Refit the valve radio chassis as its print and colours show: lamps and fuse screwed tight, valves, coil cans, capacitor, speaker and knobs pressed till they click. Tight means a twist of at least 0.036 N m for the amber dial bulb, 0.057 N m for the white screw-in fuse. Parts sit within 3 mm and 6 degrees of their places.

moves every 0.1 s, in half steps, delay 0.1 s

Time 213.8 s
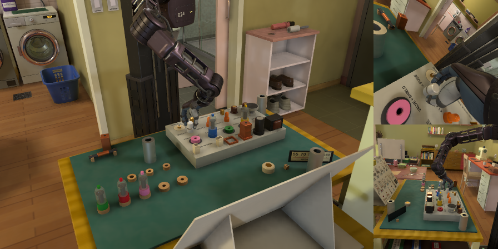C530 R498641498500600501420500560027t513519605i520559605m506559605r492534555l482533550e472551488

R500498503499396502500
R500498503500396500500e549474507
R500498503500396500500
R500498503498396499500e541472507
R499500504500420500500
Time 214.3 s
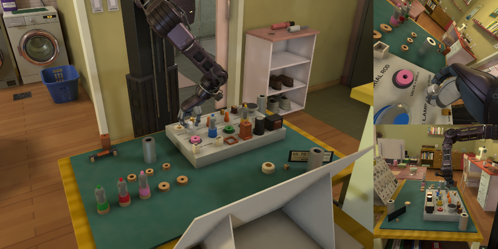C530 R498641498500600500404500471027t513519605i520559605m506559605r492534555l482533550e484545490

R500498503500460500500
R499500502
hold
hold
R500498503
hold
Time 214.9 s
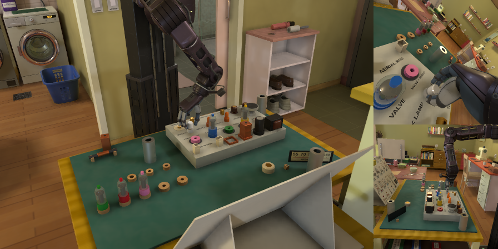C530 R498641498500600501411500454027t513519605i520559605m506559605r492534555l482533550e485544490

R497498503
hold
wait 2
Rt500505500i500497500m500496500
R500498503500502500500
R500498503500504500500t500505500i500497500m500496500
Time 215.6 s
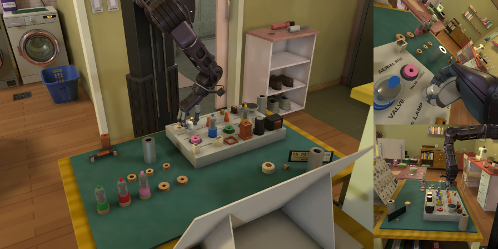C530 R498641498500600501411500455021t513522605i520557605m506556605r492534555l482533550e485544490

R500498503500512500500i500497500m500497500
R500500503499550502500t500505499i500499500m499499500
R500500503499590502500t501516494i499494498m499493497r500500498l500500498
R499500502500610500500t503526489i499490497m499488495
R499500502500614500500m500488495r500500497l501500498e462514492
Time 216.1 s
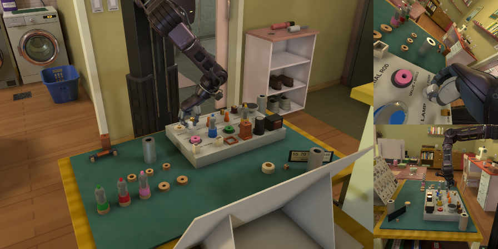C530 R498641498500600500400500507014t513527604i520554604m505554605r492534554l482533549e481547489

R499498502500614500500i499489497m500488495l501500498
R499498502498614499500t503523491i498490497r500500498
R499498502498614499500t502520492i498491497m499489495r500500498l500500498e435508491
R499500502500616500500t502517494i498492498m499491497r500500498l500500498
R500500503501614498500t502514495i499494498m499493497r500500498e423500496
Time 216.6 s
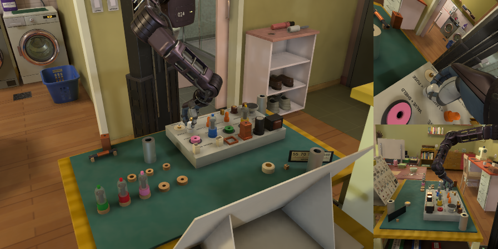C530 R498641498500600500454500589014t513527604i520554605m505554605r492534551l482533546e467550487

R500498503501614498500t501511497i499496499m500494498r500500498l500500498
R500500503500614500500t501510497m500495498r500500498
R500500503500614500500t500509497r500501498l500501498
R500498503498614499500
R500498503498614499500t500511497m500494498
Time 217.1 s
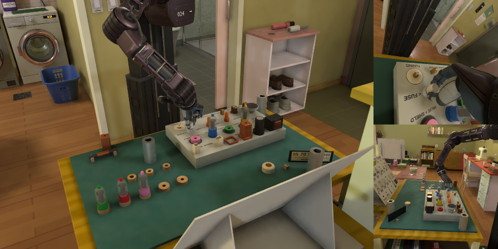C530 R497641498500600500552500586015t513526604i519554605m505554605r492534548l482534544e445549489

R502498501500616500500t500515495i499494498m500493497r499501499l500501499e436478512
R502500501500612500500t500517495i499493498m500492497
R503500503501598498500
R503496503500584497500t501516495r500501500e512470492
R504498501498578499500t501515495i499494498m500493497
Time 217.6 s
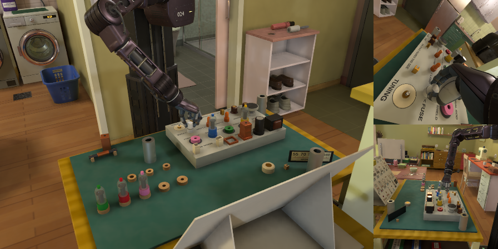C530 R497641498501600501599499510015t512525604i519553604m505553605r491535547l482535543e438542489

R503500500499588502500t502514496i500496499m500495498e506508499
R504500501499598502500t501511496i500497499m500496498
R502500501499572502500t501510497i500498499e521514497
R503500500500530500500t501509497
hold
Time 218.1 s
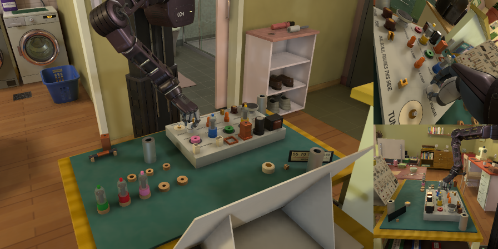C530 R497641498500600500587500450015t512525604i520554604m505554605r492536547l482535543e442544488

Rt501514496i499495499m500493498
Rt501513496m500494498
R503498500499498502500t500505499i500498500m500498500
R503498500499492502500t500499500i500501500m500501500
R502500501500460500500t500497500i500503500m500503500
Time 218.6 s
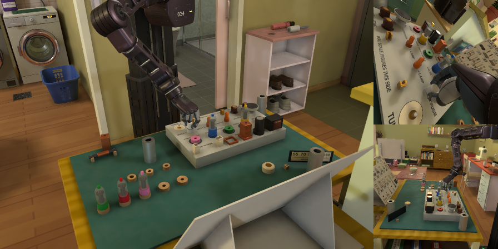C530 R497641498500600500588500452016t513524604i520554605m506554605r492536547l482535543e442543488

R500500500500422500500t500497500i500504500m500504500
R502498501498400499500i500502500m500503500
R503498503500394497500i500499500
R500500503500394500500t500499500i500499500r500500501l500500501
R496500499499396502500
